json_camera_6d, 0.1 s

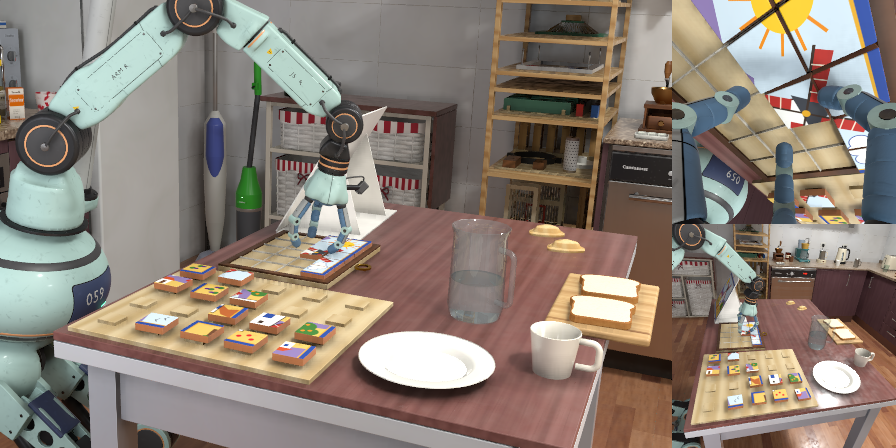R -45 31 1720, -24 91 33, 10 36 -93, 66, tips 0 -41 147, 35 20 147, -35 21 147. Base. Camera 527, 4 -96 -26
{"arm": {"position": [-0.045, 0.031, 1.720], "rotation": [0.965, 0.189, 0.184, 0.105, 0.365, -0.925], "gripper": 0.066, "thumb": [0.000, -0.041, 0.147], "index": [0.035, 0.020, 0.147], "middle": [-0.035, 0.021, 0.147]}, "base": [0.000, 0.000, 0.000]}

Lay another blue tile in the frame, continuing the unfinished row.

{"arm": {"position": [-0.049, 0.031, 1.722], "rotation": [0.965, 0.189, 0.184, 0.105, 0.365, -0.925], "gripper": 0.066, "thumb": [0.000, -0.042, 0.147], "index": [0.036, 0.020, 0.147], "middle": [-0.035, 0.021, 0.147]}, "base": [0.000, 0.000, 0.000]}
